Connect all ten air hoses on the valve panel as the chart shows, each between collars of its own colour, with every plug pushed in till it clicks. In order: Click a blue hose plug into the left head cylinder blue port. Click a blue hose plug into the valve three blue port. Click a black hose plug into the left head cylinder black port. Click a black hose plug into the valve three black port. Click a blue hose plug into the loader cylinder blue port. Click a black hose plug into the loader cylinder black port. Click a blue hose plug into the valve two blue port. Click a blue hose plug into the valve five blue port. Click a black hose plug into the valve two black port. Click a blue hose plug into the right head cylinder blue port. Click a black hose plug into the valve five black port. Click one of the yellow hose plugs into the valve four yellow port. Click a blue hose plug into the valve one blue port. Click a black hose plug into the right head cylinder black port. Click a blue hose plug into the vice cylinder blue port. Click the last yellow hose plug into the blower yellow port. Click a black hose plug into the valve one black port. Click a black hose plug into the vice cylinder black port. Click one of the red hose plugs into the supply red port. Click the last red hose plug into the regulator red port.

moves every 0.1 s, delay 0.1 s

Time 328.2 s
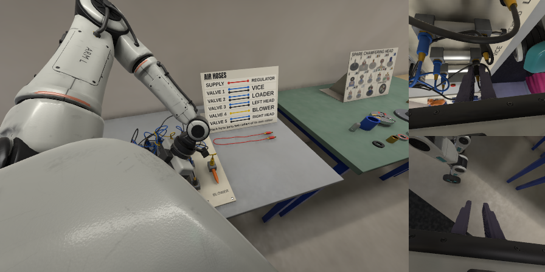C545 R617587187476594524571500571027e581546122 L455617300439571464551500414012e447516346 E545545

L500509501
L500510501
L500510501
L500511501
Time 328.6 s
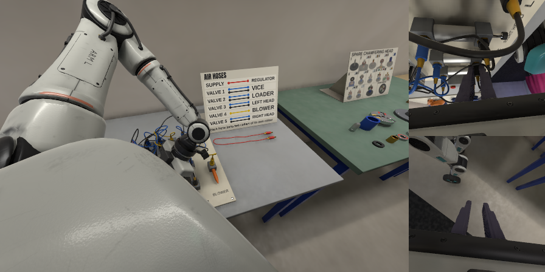C545 R617587187476594524571500571027e581546122 L455618300438570464551500414013e449518346 E545545

L500500501501500499500
hold
hold
hold
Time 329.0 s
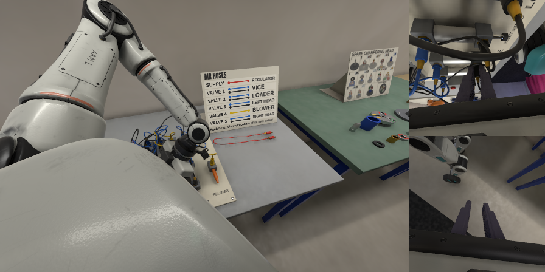C545 R617587187476594524571500570027e581546121 L456618300439571464551500414012e448517346 E545545

hold
hold
L500500500500500500500
hold
hold
hold
L500500500500500500515
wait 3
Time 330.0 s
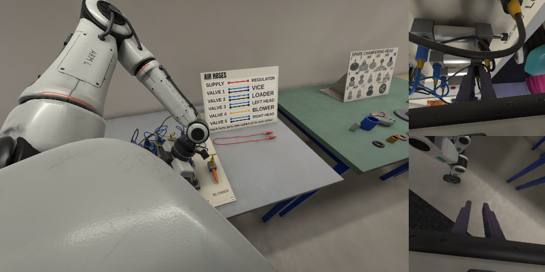C545 R617587187476594524571500571027e581546121 L456619300439571464551500414012e448517346 E545545

hold
hold
L501499500
L504494502
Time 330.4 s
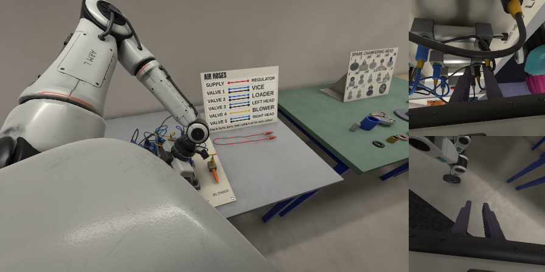C545 R617587187476594524571500571027e581546121 L456618300439571464551500414027e448517346 E545545

L507488504
L511480506
L515473507
L513467504
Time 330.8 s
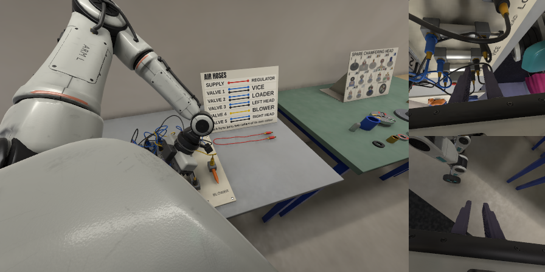C545 R617587187476594524571500570027e581546121 L460610302440571464551500414027e447513344 E545545

L509463500
L505458495
L504455492
L503455491
